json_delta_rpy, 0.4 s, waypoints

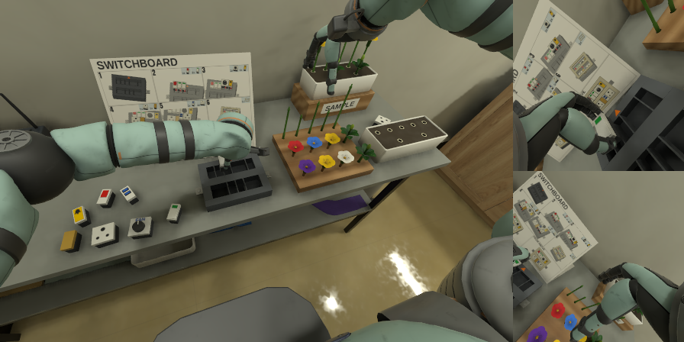R 487 -279 326, 0 0 -100, 100 0 0, 81, tips 13 -10 103, 18 89 104, 3 90 105. L 528 -74 82, 0 15 -99, -100 3 1, 40, tips 13 -13 105, 18 -65 105, 3 -66 105. Base. Camera 138 -27 552, 56 -21 -80, -30 -95 4

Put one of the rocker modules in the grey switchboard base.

{"right": {"position": {"x": 0.0, "y": 0.8, "z": 0.0}}, "left": {"position": {"x": 0.9, "y": -9.5, "z": -12.2}, "rotation": {"roll": 0.4, "pitch": -0.1, "yaw": 1.9}, "grip": 0.31, "thumb": {"thumb_x": 2.0, "thumb_y": -21.0, "thumb_z": -5.0}, "index": {"index_x": -0.5, "index_y": 14.3, "index_z": -2.8}, "middle": {"middle_x": 0.1, "middle_y": 7.3, "middle_z": -1.7}}, "base": {"forward": 0.1, "left": 0.2, "turn_left": 0.0}}
